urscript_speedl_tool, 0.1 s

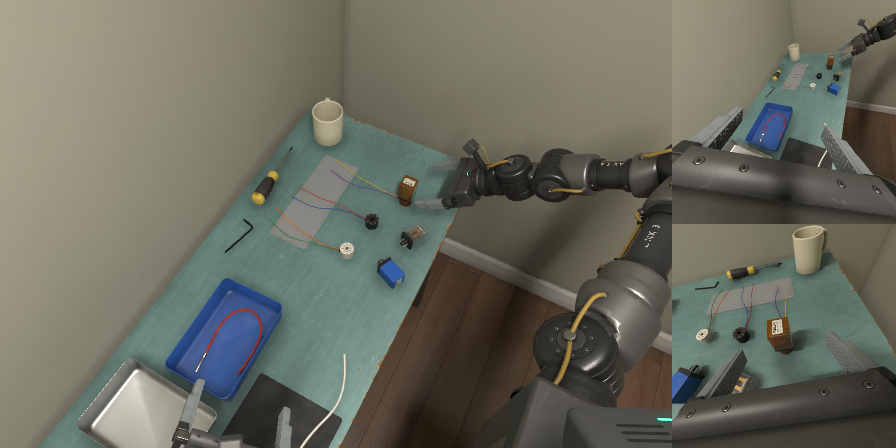R 219 945 722, -74 58 35, 43 0 90, 110. L -125 691 164, -1 49 87, 90 37 -20, 110. Camera 1033, 0 84 54, 100 0 0

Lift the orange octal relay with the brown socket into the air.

speedl(in_tool([-0.007, -0.001, 0.016, 0.00, 0.00, 0.00]), a=5) # right
rq_move(93) # right
speedl(in_tool([0.000, 0.000, 0.000, 0.00, 0.00, 0.00]), a=5) # left
rq_move(0) # left
